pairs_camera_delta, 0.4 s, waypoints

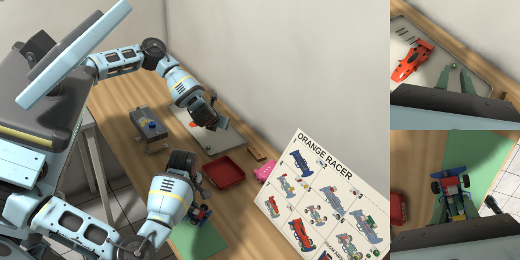R -21 250 1260, 6 76 65, -51 58 -63, 39. L 114 -29 1621, 40 13 91, 85 32 -42, 25. Base. Camera 1039, -2 -78 -62

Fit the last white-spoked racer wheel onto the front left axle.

R: position x=-6 y=+30 z=+7 rotation rx=-2.0 ry=+5.9 rz=+6.2 grip=-9 | L: position x=+0 y=+0 z=+0 rotation rx=-0.1 ry=+0.0 rz=+0.0
